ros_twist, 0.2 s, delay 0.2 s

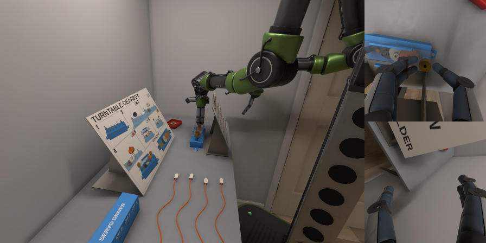R 357 -146 172, 68 19 -71, 68 18 71, 126, tips 0 -75 146, 12 74 147, -12 74 147. L 467 40 83, -2 1 -100, 56 -83 -1, 29, tips 0 24 145, 12 -23 147, -12 -23 147. Base. Camera -22 749 443, 61 -69 -39, -75 -66 1

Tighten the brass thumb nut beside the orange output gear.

right_twist: {linear: {x: 0.000, y: 0.000, z: 0.000}, angular: {x: 0.00, y: 0.00, z: 0.00}}
right_gripper: {position: 0.126}
right_thumb: {thumb_x: 0.000, thumb_y: 0.000, thumb_z: 0.000}
right_index: {index_x: 0.000, index_y: 0.000, index_z: 0.000}
right_middle: {middle_x: 0.000, middle_y: 0.000, middle_z: 0.000}
left_twist: {linear: {x: 0.000, y: 0.000, z: 0.000}, angular: {x: 0.00, y: -0.01, z: 0.04}}
left_gripper: {position: 0.030}
left_thumb: {thumb_x: 0.000, thumb_y: 0.000, thumb_z: 0.000}
left_index: {index_x: 0.000, index_y: 0.000, index_z: 0.000}
left_middle: {middle_x: 0.000, middle_y: 0.000, middle_z: 0.000}
cmd_vel: {linear: {x: 0.000, y: 0.000}, angular: {z: 0.00}}
